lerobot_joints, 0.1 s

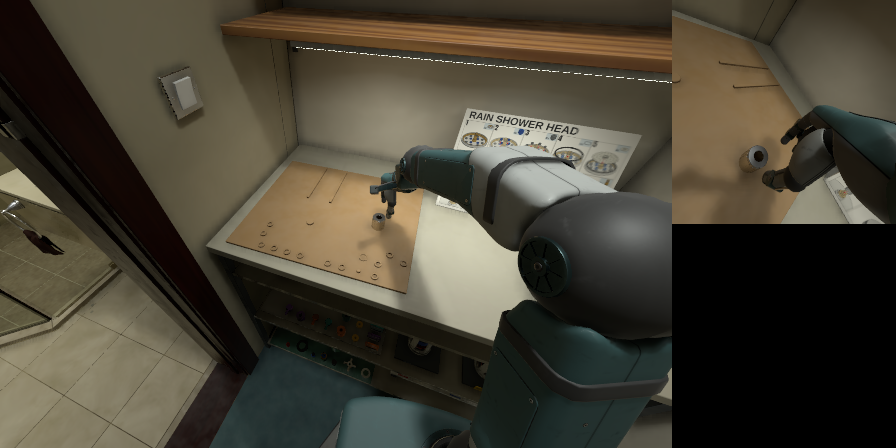R joints -18 14 105 25 0, 587 188 90, 0 0 -100, 95 31 0, 31, tips 15 15 124, 15 79 126, 6 43 74. Torso joints 478. Base. Camera 18 193 581, 68 17 -71, 24 -97 0
{"j1.pos": -18.1, "j2.pos": 13.5, "j3.pos": 104.6, "j4.pos": 24.9, "j5.pos": 0.0, "grip.pos": 33, "thumb_x.pos": 15.0, "thumb_y.pos": 14.7, "thumb_z.pos": 124.2, "index_x.pos": 15.3, "index_y.pos": 78.8, "index_z.pos": 125.7, "middle_x.pos": 5.7, "middle_y.pos": 43.4, "middle_z.pos": 74.0, "t1.pos": 477.6, "forward.pos": 0.0, "left.pos": 0.0, "turn_left.pos": 0.0}

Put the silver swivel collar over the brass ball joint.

{"j1.pos": -19.2, "j2.pos": 14.7, "j3.pos": 105.7, "j4.pos": 22.4, "j5.pos": 0.0, "grip.pos": 33, "thumb_x.pos": 15.1, "thumb_y.pos": 14.4, "thumb_z.pos": 124.2, "index_x.pos": 15.3, "index_y.pos": 78.9, "index_z.pos": 125.7, "middle_x.pos": 5.7, "middle_y.pos": 43.5, "middle_z.pos": 74.1, "t1.pos": 477.6, "forward.pos": 0.0, "left.pos": 0.0, "turn_left.pos": 0.0}
